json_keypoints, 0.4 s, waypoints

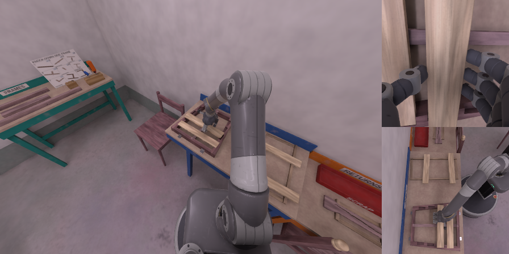R 660 77 77, 15 -5 -99, 83 -54 15, 50, tips 0 -37 175, 30 36 178, 0 36 178, -30 36 178. Base. Camera 16 163 854, 63 5 -77, 8 -100 0
{"arm": {"points": [642.3, 83.2, 195.1, 631.0, 96.1, 71.2, 688.9, 58.1, 81.8], "thumb": [0.0, -37.1, 175.2], "index": [30.3, 36.0, 178.0], "middle": [0.0, 36.1, 177.6], "ring": [-30.3, 36.2, 177.7]}, "base": [0.0, 0.0, 0.000]}

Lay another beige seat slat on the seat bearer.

{"arm": {"points": [640.5, 82.5, 187.7, 636.5, 91.4, 65.0, 681.9, 61.6, 73.7], "thumb": [0.0, -13.5, 168.4], "index": [30.3, 22.0, 175.0], "middle": [0.0, 22.1, 174.7], "ring": [-30.3, 22.2, 174.9]}, "base": [0.1, 0.0, 0.000]}
